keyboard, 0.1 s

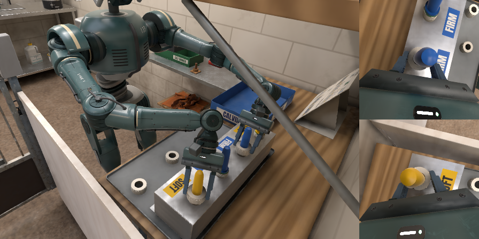R 75 544 409, -14 84 -53, -97 1 26, 54. L 257 544 610, -33 85 -42, -78 0 62, 53. Base. Camera 690, 3 58 81, 100 -5 0

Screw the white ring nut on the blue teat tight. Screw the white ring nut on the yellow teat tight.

R> r1 q3 z15 L> q3 z15
